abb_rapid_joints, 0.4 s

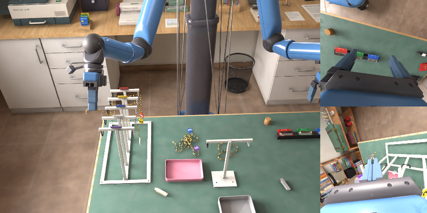R joints 35 30 97 15 -93 -115, 613 -518 310, 59 -10 -80, -80 4 -59, 5. L joints 29 16 98 0 -114 -29, 464 432 155, 0 0 -100, 0 100 0, 94. Torso joints 758. Base. Camera 1489 -307 1055, -75 3 -66, 6 100 -3
T_ROB_R: MoveAbsJ [34.9,30.3,97.0,15.0,-93.3,-115.1], vmax, fine, tool0;
T_ROB_R: g_MoveTo 4.8;
T_ROB_L: MoveAbsJ [29.5,16.0,97.8,0.0,-113.8,-29.4], vmax, fine, tool0;
T_ROB_L: g_MoveTo 94.0;
Set_torso [758.1];
Set_base [0.0,0.0,0.0];

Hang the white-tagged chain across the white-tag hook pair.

T_ROB_R: MoveAbsJ [41.0,35.7,75.7,27.4,-91.1,-125.6], vmax, fine, tool0;
T_ROB_R: g_MoveTo 0.5;
Set_base [0.0,0.1,0.0];
